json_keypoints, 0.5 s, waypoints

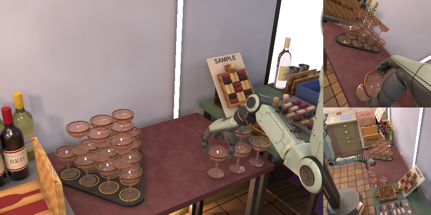R 493 -3 869, 0 0 -100, 90 43 0, 78, tips 19 7 149, 31 104 150, 8 104 149, -13 48 73. Base. Camera -396 780 1638, 77 -46 -45, -50 -86 2
{"arm": {"points": [492.3, -2.9, 989.4, 448.6, -23.6, 869.2, 536.9, 18.1, 869.6], "thumb": [19.1, 7.1, 148.5], "index": [31.3, 103.7, 149.7], "middle": [8.5, 104.1, 149.4], "ring": [-13.4, 48.5, 72.6]}, "base": [0.0, 0.0, 0.000]}

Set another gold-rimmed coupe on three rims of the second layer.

{"arm": {"points": [516.5, 34.7, 1093.1, 478.6, 17.4, 973.1, 553.7, 53.0, 973.0], "thumb": [19.9, 21.0, 148.4], "index": [30.7, 95.9, 149.6], "middle": [8.4, 97.3, 148.5], "ring": [-13.4, 49.7, 69.0]}, "base": [-0.1, 0.0, 0.000]}
